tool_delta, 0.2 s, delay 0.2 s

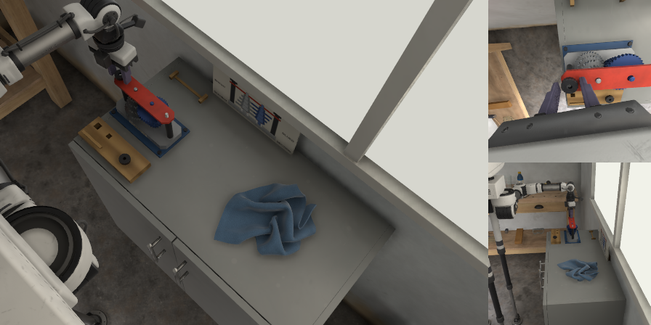R -250 937 696, 0 100 0, 84 0 -54, 37. Base. Camera 1081, 7 90 44, 100 -7 0

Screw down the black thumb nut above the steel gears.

R501500499500500465500 B500500500
